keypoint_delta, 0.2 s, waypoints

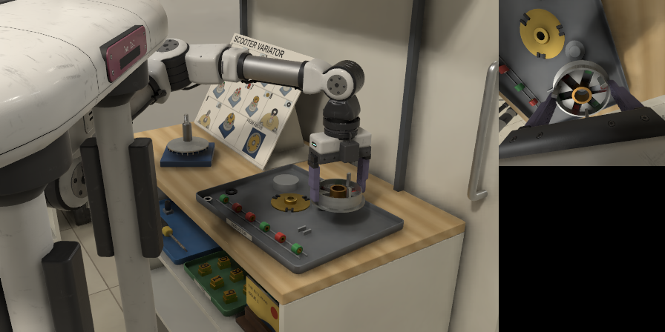R 171 483 980, 1 100 -1, 94 -1 35, 94. Base. Camera 558, 0 40 92, 100 1 0

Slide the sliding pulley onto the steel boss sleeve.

R473482541507500508492500493
